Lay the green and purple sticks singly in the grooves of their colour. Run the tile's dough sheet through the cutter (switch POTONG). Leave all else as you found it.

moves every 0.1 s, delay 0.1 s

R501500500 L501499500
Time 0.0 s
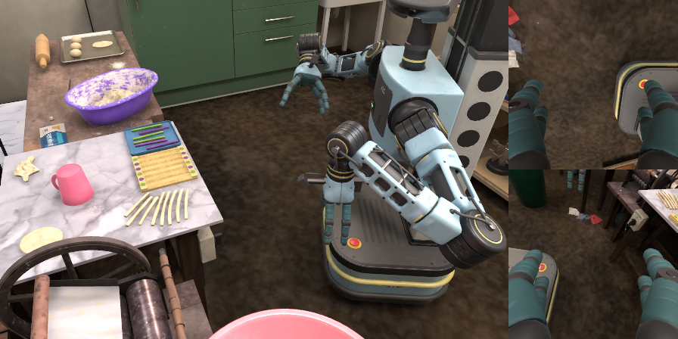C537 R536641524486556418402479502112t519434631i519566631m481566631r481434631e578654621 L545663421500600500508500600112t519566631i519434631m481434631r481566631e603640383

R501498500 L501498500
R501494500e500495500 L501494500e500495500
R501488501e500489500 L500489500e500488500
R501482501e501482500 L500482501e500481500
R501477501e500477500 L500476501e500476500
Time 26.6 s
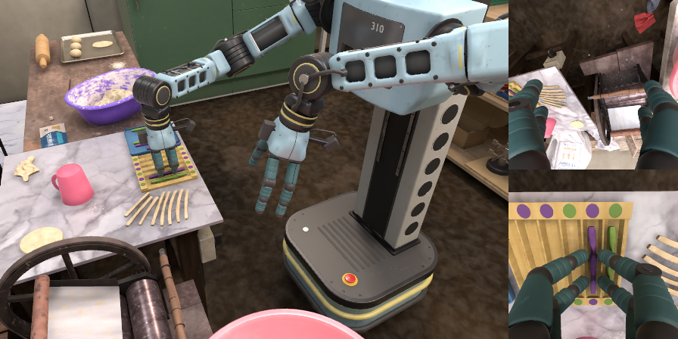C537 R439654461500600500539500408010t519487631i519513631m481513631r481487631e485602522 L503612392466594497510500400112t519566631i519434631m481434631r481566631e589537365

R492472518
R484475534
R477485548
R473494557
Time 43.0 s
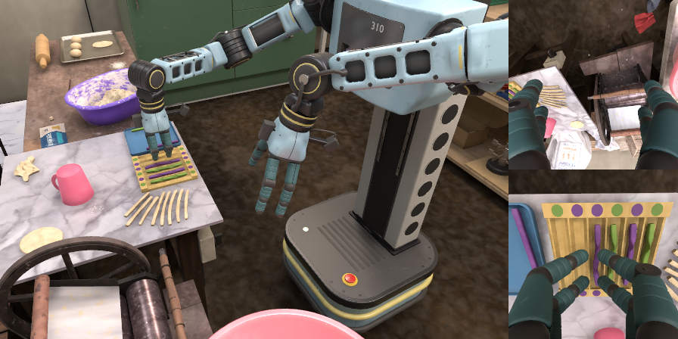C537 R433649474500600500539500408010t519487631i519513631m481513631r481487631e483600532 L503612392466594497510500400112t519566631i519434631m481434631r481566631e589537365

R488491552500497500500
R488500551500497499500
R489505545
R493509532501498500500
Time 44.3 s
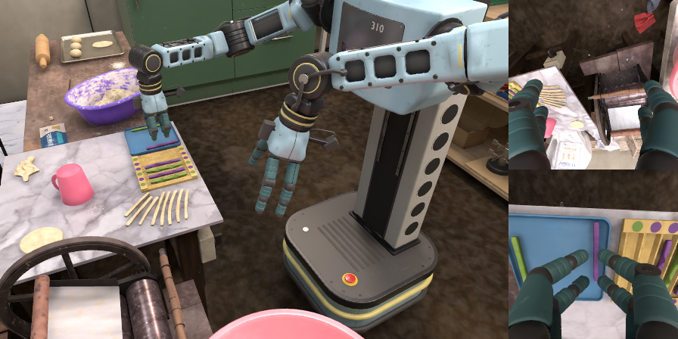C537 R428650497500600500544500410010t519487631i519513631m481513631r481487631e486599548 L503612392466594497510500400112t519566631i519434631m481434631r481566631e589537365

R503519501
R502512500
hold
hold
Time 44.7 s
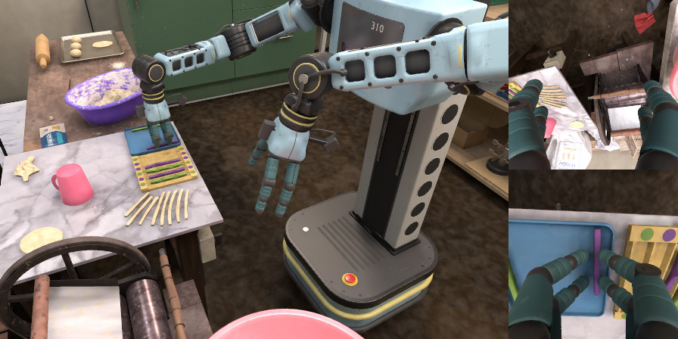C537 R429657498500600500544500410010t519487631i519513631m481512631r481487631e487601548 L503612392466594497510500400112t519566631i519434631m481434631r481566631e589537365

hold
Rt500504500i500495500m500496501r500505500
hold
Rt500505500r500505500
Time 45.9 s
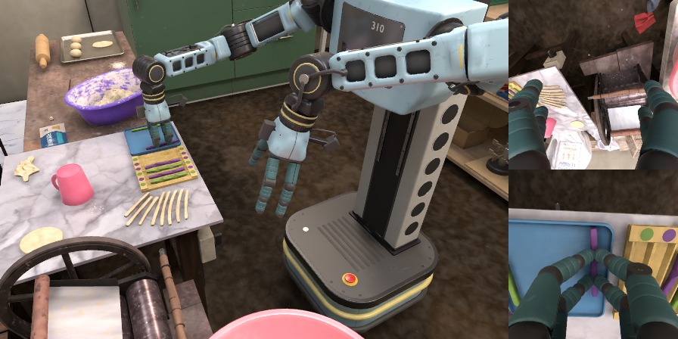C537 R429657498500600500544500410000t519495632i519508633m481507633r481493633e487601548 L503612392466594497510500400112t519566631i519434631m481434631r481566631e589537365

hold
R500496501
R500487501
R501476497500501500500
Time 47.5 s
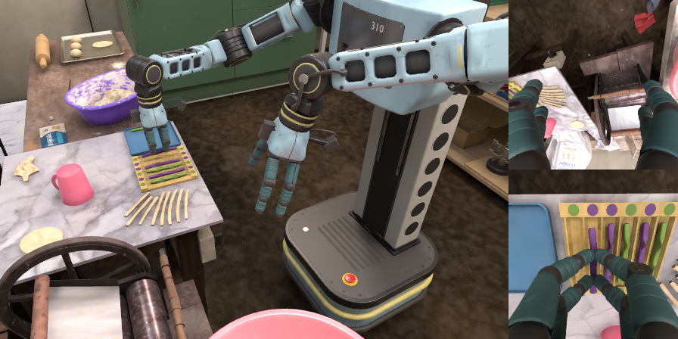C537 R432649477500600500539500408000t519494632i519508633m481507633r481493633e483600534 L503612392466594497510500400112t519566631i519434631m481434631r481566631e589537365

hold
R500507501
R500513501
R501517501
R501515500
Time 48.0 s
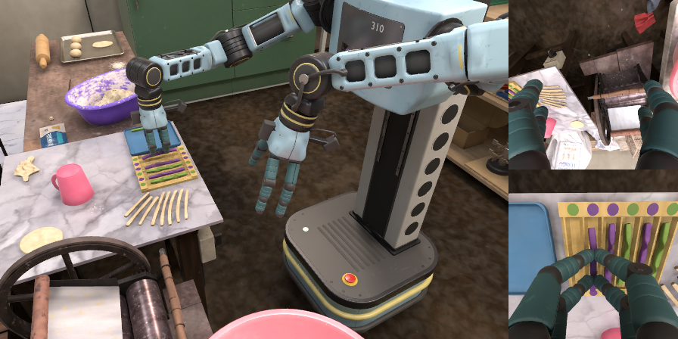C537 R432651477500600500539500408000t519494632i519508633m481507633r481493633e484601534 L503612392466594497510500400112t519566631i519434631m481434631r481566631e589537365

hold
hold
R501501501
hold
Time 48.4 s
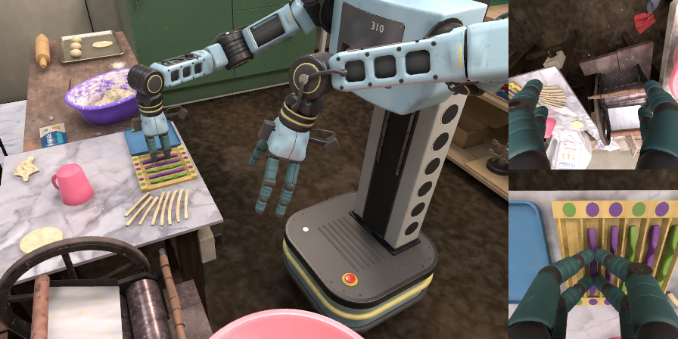C537 R432655477500600500539500408000t519495632i519508633m481507633r481493633e484602533 L503612392466594497510500400112t519566631i519434631m481434631r481566631e589537365

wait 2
Rt500504498i500493497m500493497r500507497
Rt500500499i500498498m500498498r500502498
Rt500495499i500503498m500504498r500496498
Rt500493499i500505498m500506498r500494498
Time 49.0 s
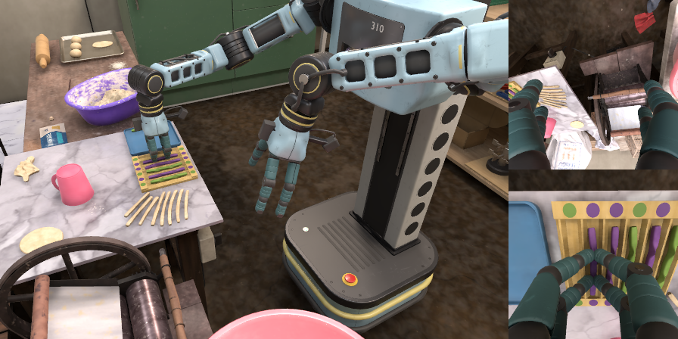C537 R432655477500600500539500408000t519494632i519508632m481507633r481493633e484602533 L503612392466594497510500400112t519566631i519434631m481434631r481566631e589537365

Ri500505499
Ri500503500
hold
hold
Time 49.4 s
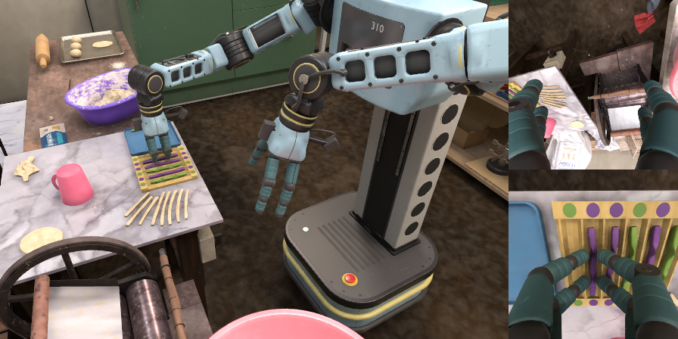C537 R432655477500600500539500408009t519487631i519512631m481512631r481488631e484602533 L503612392466594497510500400112t519566631i519434631m481434631r481566631e589537365

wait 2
R501493501
R500482501
R496474511500501500500
R488472527
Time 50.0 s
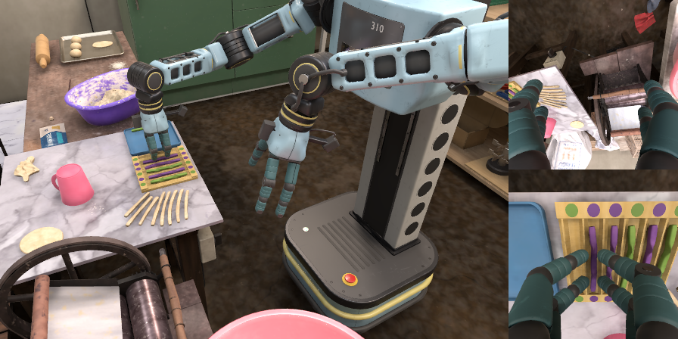C537 R431652478500600500539500408009t519487631i519512631m481513631r481487631e484601534 L503612392466594497510500400112t519566631i519434631m481434631r481566631e589537365

R479478546
R472487560
R469495567
R468500569
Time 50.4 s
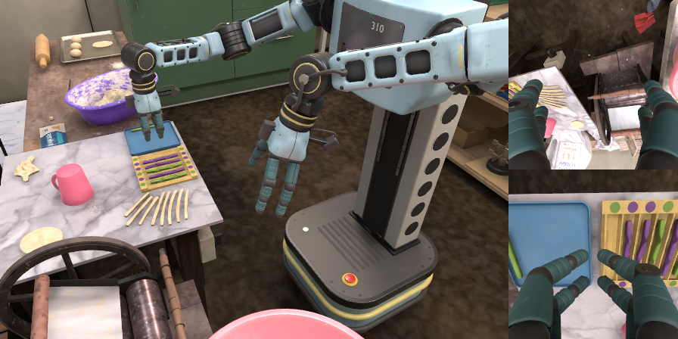C537 R424645493500600499539499408009t519487631i519512631m481513631r481487631e483598541 L503612392466594497510500400112t519566631i519434631m481434631r481566631e589537365

R470501565
R474503557
R480506544
R487511530
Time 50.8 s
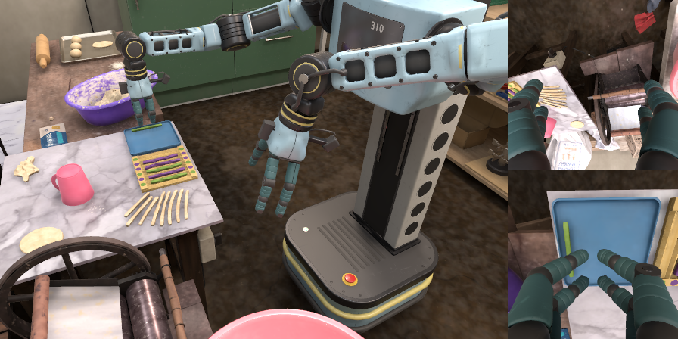C537 R415646514501600499539499408009t519487631i519512631m481513631r481487631e483594548 L503612392466594497510500400112t519566631i519434631m481434631r481566631e589537365

R493511517
hold
R500503502
hold
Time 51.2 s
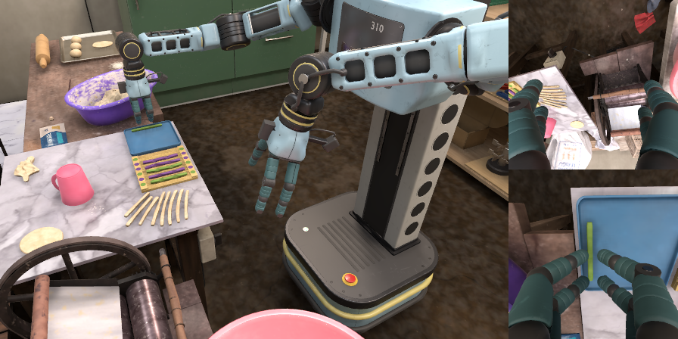C537 R412649520500600500539499408009t519487631i519512631m481513631r481487631e483594548 L503612392466594497510500400112t519566631i519434631m481434631r481566631e589537365

hold
hold
R501501503508501504500
R500503506517501507500
R500505509524500510500
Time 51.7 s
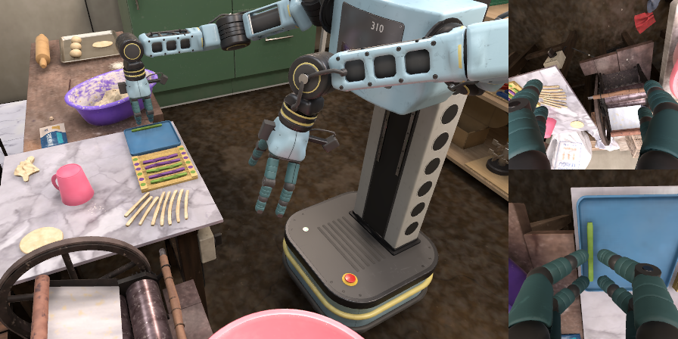C537 R412650520499600501538502408009t519487631i519512631m481513631r481487631e483594548 L503612392466594497510500400112t519566631i519434631m481434631r481566631e589537365

R499506508525500511500
R500510507519500509500e499502495
R500512504511500505500
R502510499505500502500
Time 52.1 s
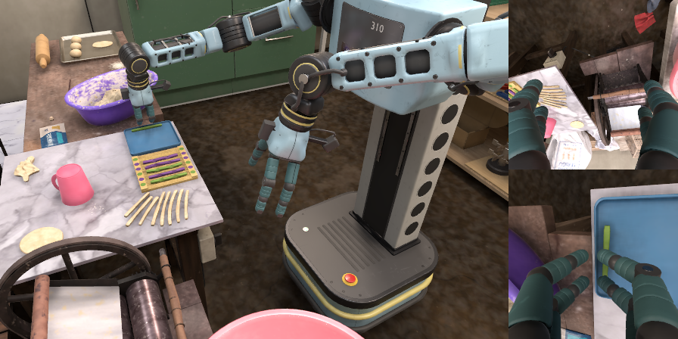C537 R411652523489595528536530412009t519487631i519512631m481513631r481487631e483595547 L503612392466594497510500400112t519566631i519434631m481434631r481566631e589537365

R504505494
R506501490
R506498489499500500500
R505492491496500499500
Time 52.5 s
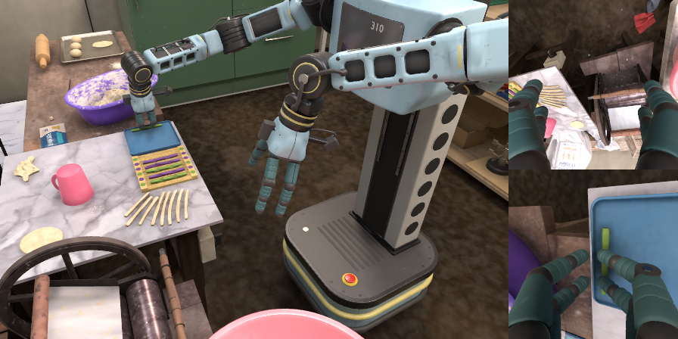C537 R412655522487594532536535413009t519487631i519512631m481513631r481487631e483595546 L503612392466594497510500400112t519566631i519434631m481434631r481566631e589537365

R503486495491500496500
R501484499484500493500
R500487500478500491500
R500492501478500491500
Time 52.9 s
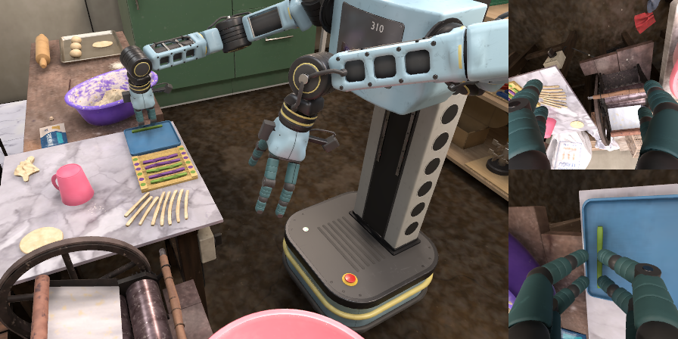C537 R413651520490597524537526411009t519487631i519512631m481513631r481487631e483595547 L503612392466594497510500400112t519566631i519434631m481434631r481566631e589537365

R501495501481500493500
R501497501488500495500
R501498500
hold
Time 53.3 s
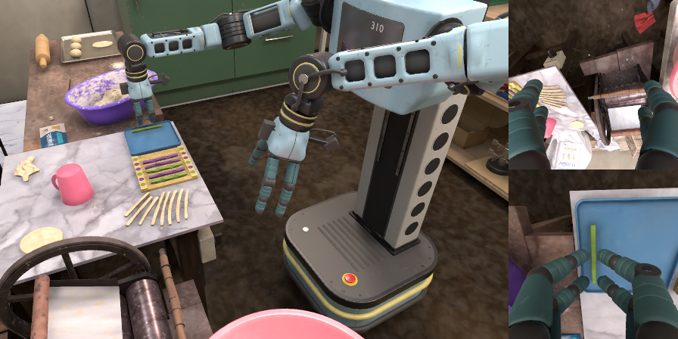C537 R413650520499600501538502408009t519487631i519512631m481513631r481487631e484594550 L503612392466594497510500400112t519566631i519434631m481434631r481566631e589537365

hold
hold
R501509500
R501518499
R501522499500499500500
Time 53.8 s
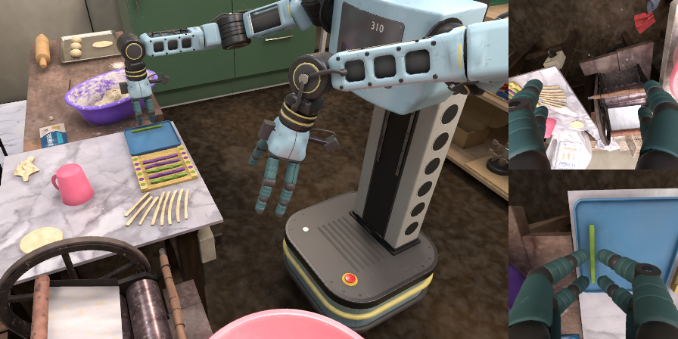C537 R413650519500600500538500408009t519487631i519512631m481513631r481487631e484594549 L503612392466594497510500400112t519566631i519434631m481434631r481566631e589537365

R501519500
R501511501
R501505500
hold
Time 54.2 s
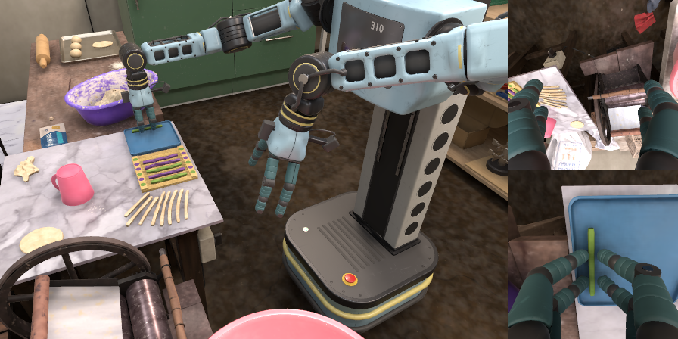C537 R413657519500600500539500408009t519487631i519512631m481513631r481487631e484596548 L503612392466594497510500400112t519566631i519434631m481434631r481566631e589537365

hold
hold
Rt500505500i500495500m500495500r500504500
hold
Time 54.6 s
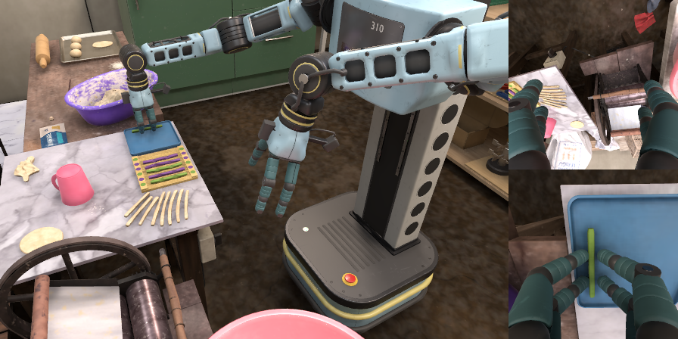C537 R413657519500600500539500408009t519487631i519512631m481513631r481487631e484596547 L503612392466594497510500400112t519566631i519434631m481434631r481566631e589537365

Rt500505500
Rt500505500i500495500m500495500r500504500
Rt500505500i500495500m500495500r500504500
Rt500506500i500494500m500495500r500505500
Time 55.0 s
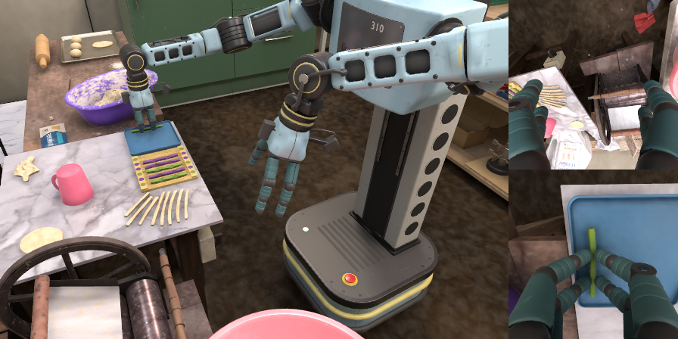C537 R413657519500600500539500408002t519492631i519509631m481509631r481490631e484596548 L503612392466594497510500400112t519566631i519434631m481434631r481566631e589537365

Rt500507499i500493499m500494499r500506500
Rt500503499i500497499m500493499
Rm500493499r500508499
Rt500505498i500493497m500495498r500505498
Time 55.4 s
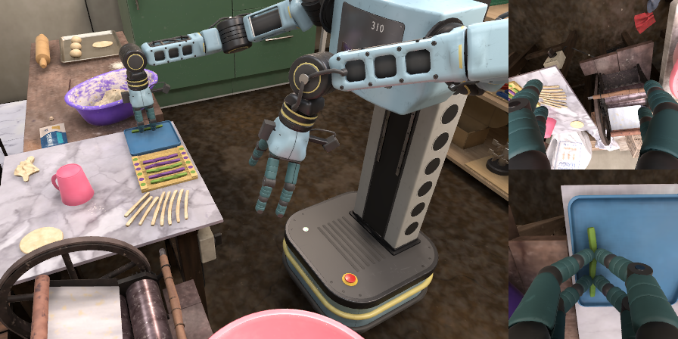C537 R413657519500600500539500408000t519494633i519509633m481507633r481491633e484596547 L503612392466594497510500400112t519566631i519434631m481434631r481566631e589537365

Rt500507498i500491497m500493497r500507497
hold
R501499500
R501490500
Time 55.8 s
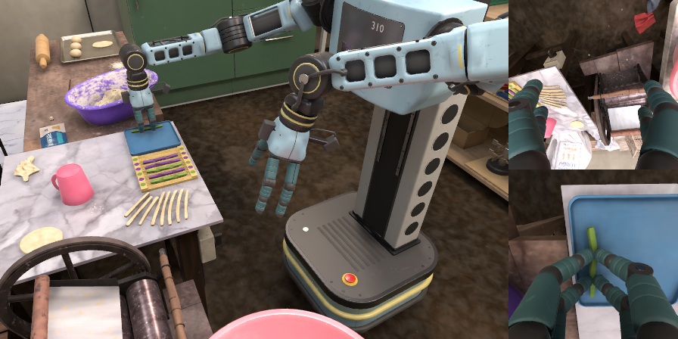C537 R413657519500600500539500408000t519494633i519509633m481507633r481492633e484596548 L503612392466594497510500400112t519566631i519434631m481434631r481566631e589537365

R502479499
R506467489t500507497i500490496r500508497
R513463476
R521472458
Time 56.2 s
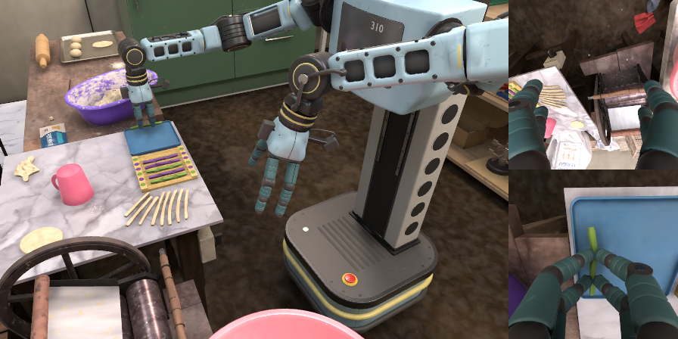C537 R413652518500600500539500408000t519494633i519509633m481507633r481492633e484594549 L503612392466594497510500400112t519566631i519434631m481434631r481566631e589537365

R527484445
R530494437
R530498437
R527501444
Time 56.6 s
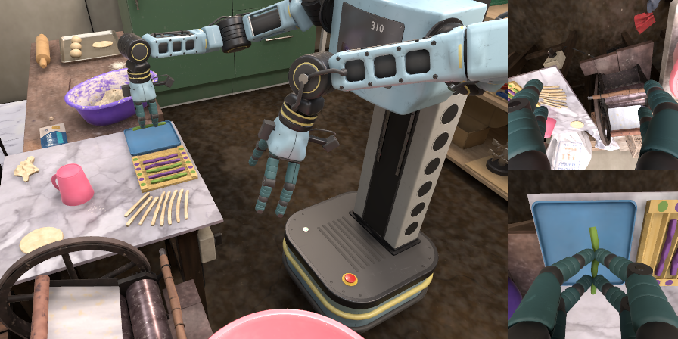C537 R421645502500600500539500408000t519494633i519509633m481507633r481492633e483595546 L503612392466594497510500400112t519566631i519434631m481434631r481566631e589537365

R523504453
R516510468
R510514481
R505511492
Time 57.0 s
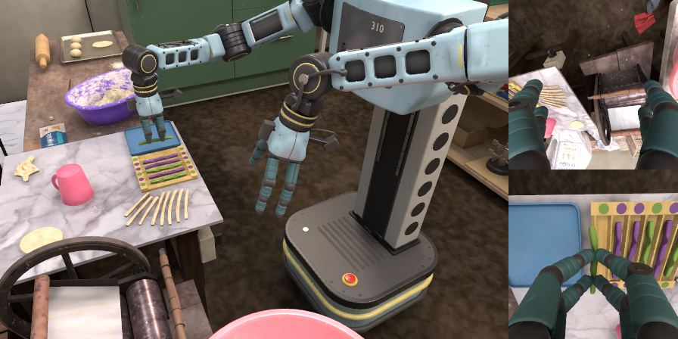C537 R428646485500600500539500408000t519494633i519509633m481507633r481492633e483598538 L503612392466594497510500400112t519566631i519434631m481434631r481566631e589537365

R503506497
hold
hold
hold
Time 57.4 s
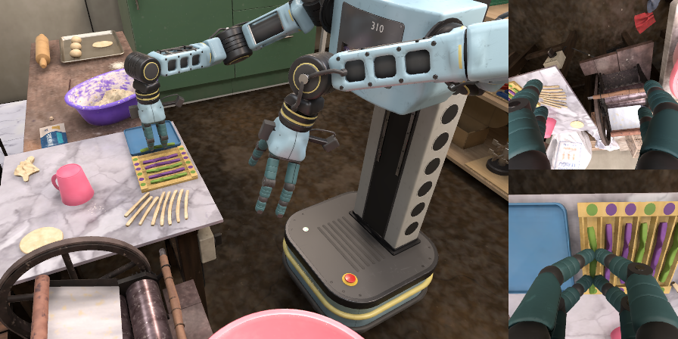C537 R429649483500600500539500408000t519494633i519509633m481507633r481492633e483600537 L503612392466594497510500400112t519566631i519434631m481434631r481566631e589537365

hold
hold
R500500501
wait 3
R501506501
R501513501
R501517501
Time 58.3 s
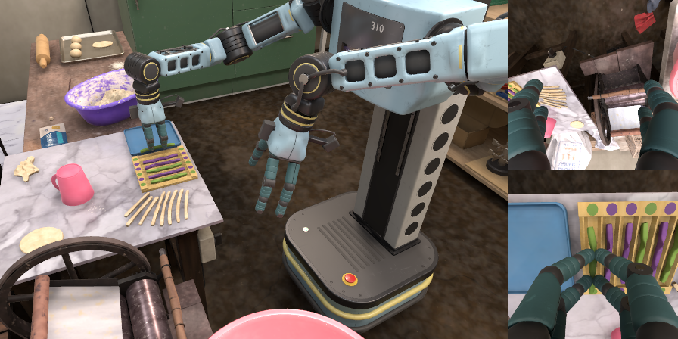C537 R429649483500600500539500408000t519494633i519509633m481507633r481492633e484600537 L503612392466594497510500400112t519566631i519434631m481434631r481566631e589537365

R501514501
R500509501
hold
hold
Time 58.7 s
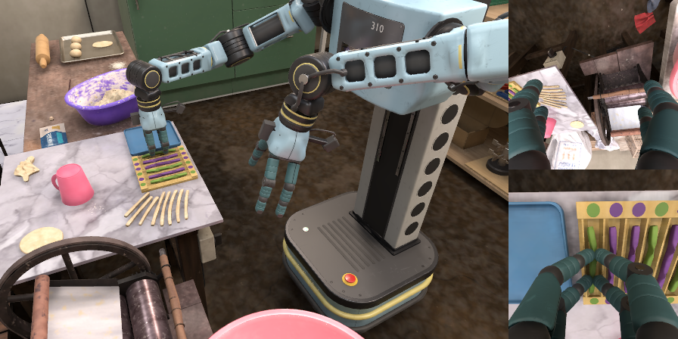C537 R429654483500600500539500408000t519494633i519509633m481507633r481492633e484601536 L503612392466594497510500400112t519566631i519434631m481434631r481566631e589537365

hold
Rt500505498i500492497m500494497r500506497
Rt500500498i500496497m500499498r500502498
Rt500495498i500502498m500504498r500497498
R501499500t500493498i500504498m500505498r500495498
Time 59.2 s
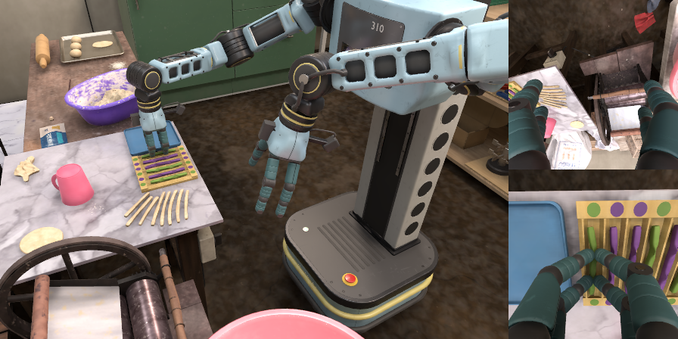C537 R429655483500600500539500408000t519493632i519509633m481508632r481492632e484601536 L503612392466594497510500400112t519566631i519434631m481434631r481566631e589537365

Rt500494499m500506499r500495499
Rm500504500
Rt500499500m500502500
hold
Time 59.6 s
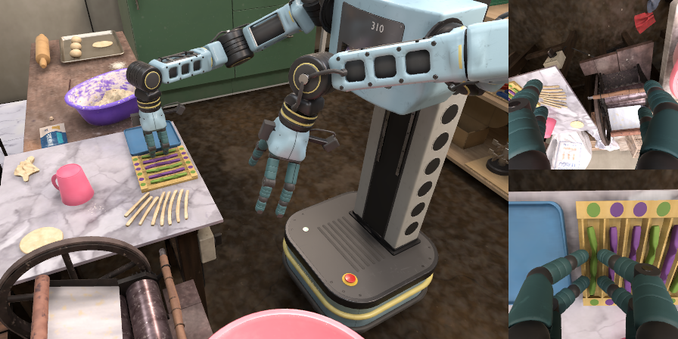C537 R429655483500600500539500408010t519487631i519512631m481513631r481487631e484601536 L503612392466594497510500400112t519566631i519434631m481434631r481566631e589537365

hold
hold
R501493501
R501483501
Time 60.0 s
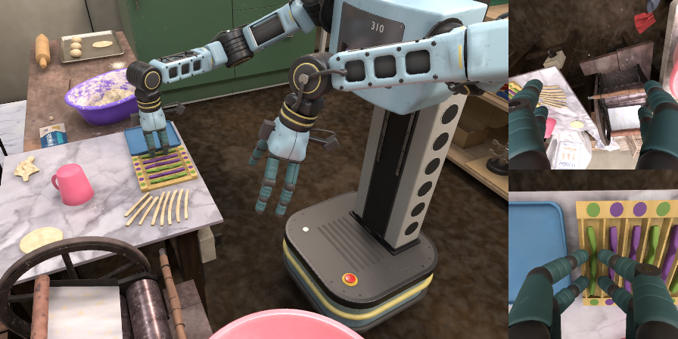C537 R429655483500600500539500408010t519487631i519513631m481513631r481487631e484601536 L503612392466594497510500400112t519566631i519434631m481434631r481566631e589537365

R501466501e494487504
R503450502
R504447504499508501500
R505458505496522502500
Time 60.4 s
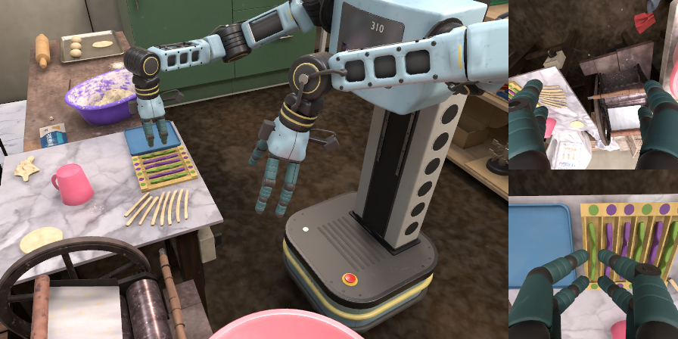C537 R430643483500600500539500408010t519487631i519513631m481513631r481487631e483598538 L503612392466594497510500400112t519566631i519434631m481434631r481566631e589537365

R506472506494535503500
R507481506492542504500
R508483507491544505500
R508484507491544505500
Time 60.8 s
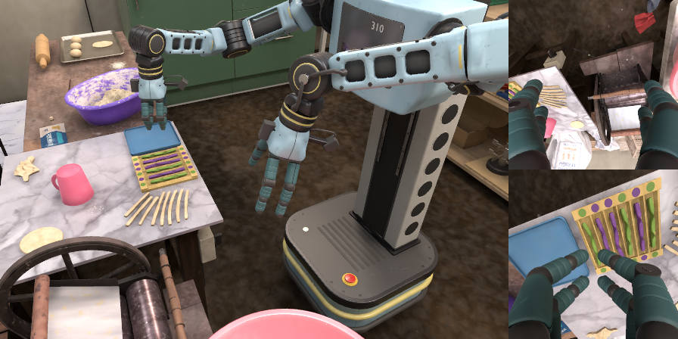C537 R431633485494600494501494400010t519487631i519513631m481513631r481487631e483597543 L503612392466594497510500400112t519566631i519434631m481434631r481566631e589537365

R508484508491545504500
R508484508491545504500
R509484508491545504500
R509484507491544505500
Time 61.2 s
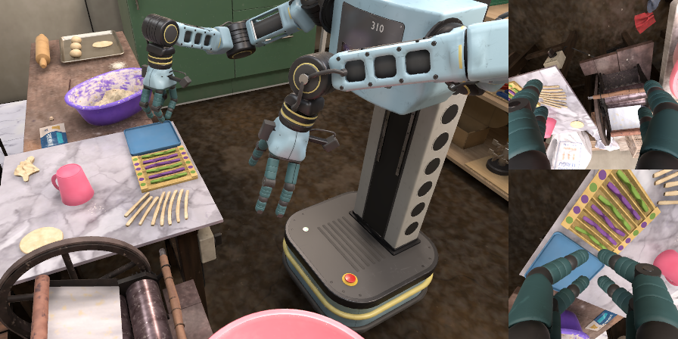C537 R434628487484598489452483414010t519487631i519513631m481513631r481487631e487600549 L503612392466594497510500400112t519566631i519434631m481434631r481566631e589537365

R509484507492544504500
R509484507492543504500e503499509
R508485507492540504500e500492511
R507486506493536504500e498488512
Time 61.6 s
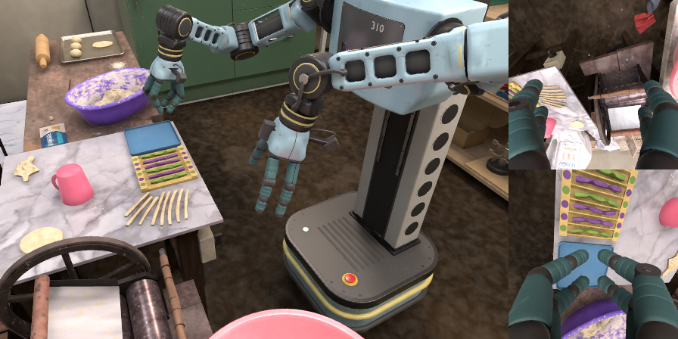C537 R436623490473596491418472450010t519487631i519513631m481513631r481487631e489602552 L503612392466594497510500400112t519566631i519434631m481434631r481566631e589537365

R506489505494530503500e497488509
R505492504495523502500e497489507
R504495502497516501500e497491505
hold
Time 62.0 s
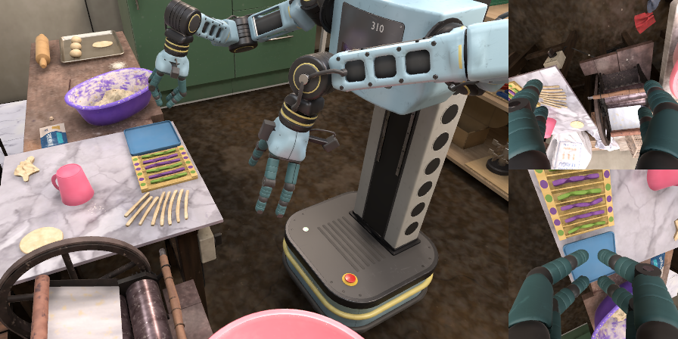C537 R438619491467594495408466482010t519487631i519513631m481513631r481487631e488598556 L503612392466594497510500400112t519566631i519434631m481434631r481566631e589537365

R501498501
hold
hold
hold
hold
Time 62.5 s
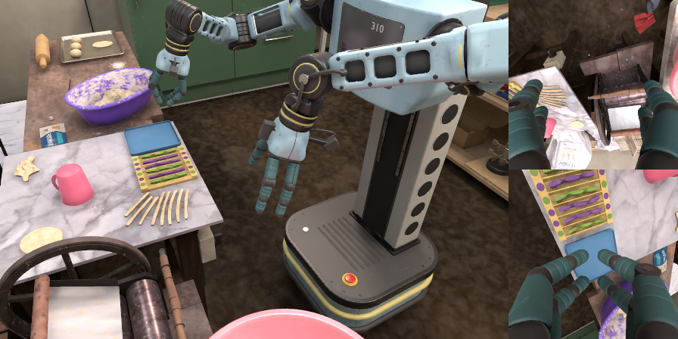C537 R438618492467594496407466487010t519487631i519513631m481513631r481487631e488597557 L503612392466594497510500400112t519566631i519434631m481434631r481566631e589537365

B505501503
B515502509
R500500499 B527504516
R499501498500500500500 B537505521
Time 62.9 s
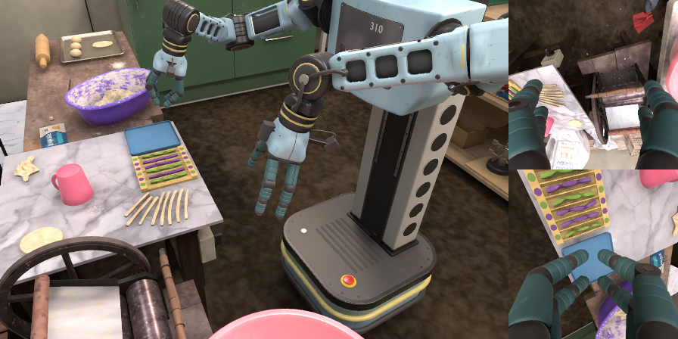C537 R435618487466594495407466485010t519487631i519513631m481513631r481487631e485597554 L502611389466594496511500401112t519566631i519434631m481434631r481566631e588537363

B545506526
B551508530
R501499500 B556509533
B559509535
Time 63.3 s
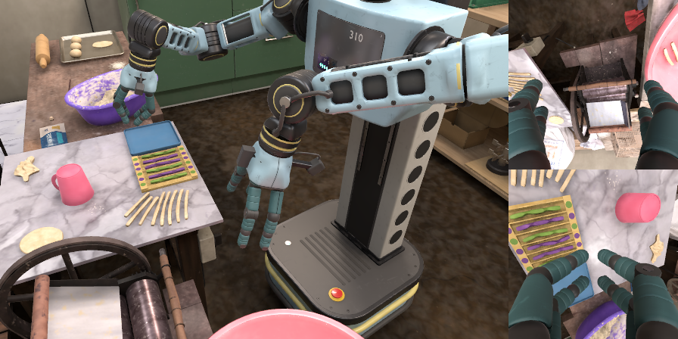C537 R420619463467594492408466478010t519487631i519513631m481513631r481487631e466597536 L494612371467594493519500402112t519566631i519434631m481434631r481566631e583537353

B560509535
B558509534
B554509532
B548508529
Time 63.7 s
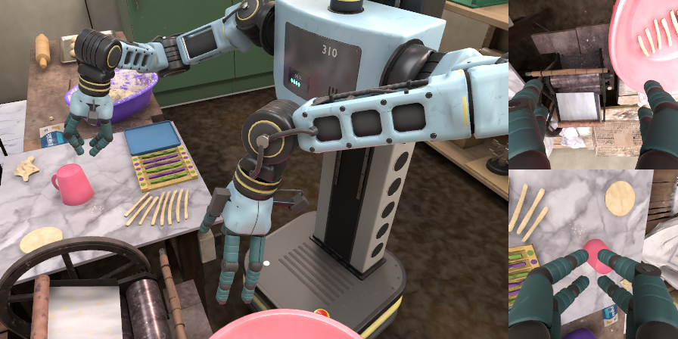C537 R403619431468594489411466469010t519487631i519513631m481513631r481487631e442597508 L486612346468594490529500404112t519566631i519434631m481434631r481566631e576537338

B540506524
B531504518
B521503512
hold
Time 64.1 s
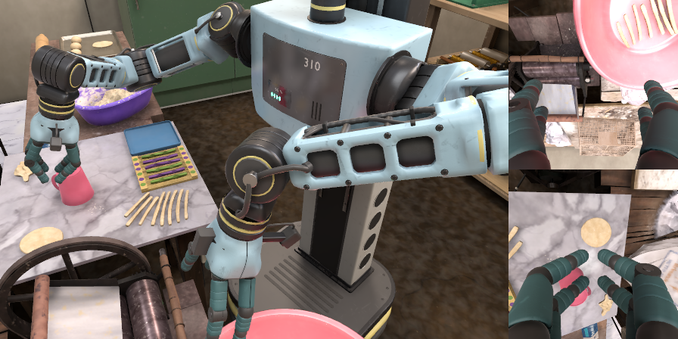C537 R394619409469594487413466463010t519487631i519513631m481513631r481487631e427597487 L483612330468594488535500406112t519566631i519434631m481434631r481566631e573537327

hold
hold
hold
hold
